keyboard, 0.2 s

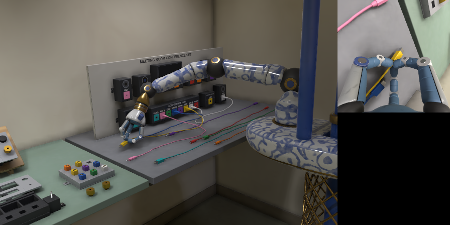R -212 492 1365, -42 81 -41, -90 -29 33, 3, tips 0 -11 131, 6 3 129, -9 6 131. Base. Camera 526, -1 26 97, 100 5 0

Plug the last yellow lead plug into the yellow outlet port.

> d2 r4 w1 x3 thumb 0 2 -1 index -2 -1 -1 middle 2 -1 -1
